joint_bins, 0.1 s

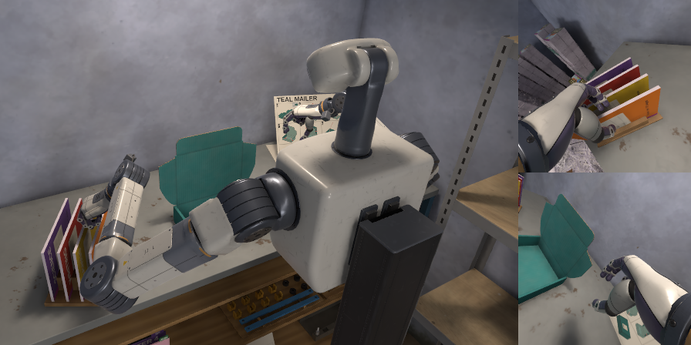R joints 30 47 -12 99 65 -65 -13, 613 -315 1155, 23 13 -96, 84 48 27, 47, tips 15 16 125, 24 77 125, 7 78 126, -10 40 66, -21 39 59. L joints 29 44 -31 101 15 -95 91, 576 375 1039, 15 -8 -99, -46 -89 1, 38, tips 15 -20 124, 23 -73 125, 6 -72 125, -10 -40 66, -22 -39 60. Torso joints 878. Base. Camera -527 625 1923, 69 -49 -54, -53 -84 8

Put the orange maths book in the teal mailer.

128 128 128 128 128 128 128 127 128 128 128 128 128 128 128 128 128 128 128 128 128 128 128 127 128 128 127 127 130 129 81 128 126 128 128 129 128 129 130 128 128 128 128 128 128 128 128 128 128 128
